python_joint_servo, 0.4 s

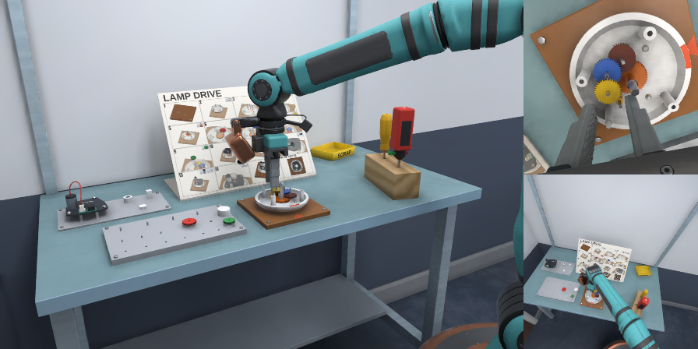R joints 9 1 108 0 71 -42, 644 -91 71, 0 0 -100, -55 84 0, 29. Base. Camera 369 840 410, 29 -90 -32, -95 -30 -3
arm.servo_j([0.155, 0.016, 1.888, 0.001, 1.236, -0.736])
arm.gripper.move(0.029)
base.move(0.000, 0.000, 0.000)

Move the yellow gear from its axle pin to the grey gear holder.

arm.servo_j([0.156, 0.023, 1.913, 0.002, 1.204, -0.736])
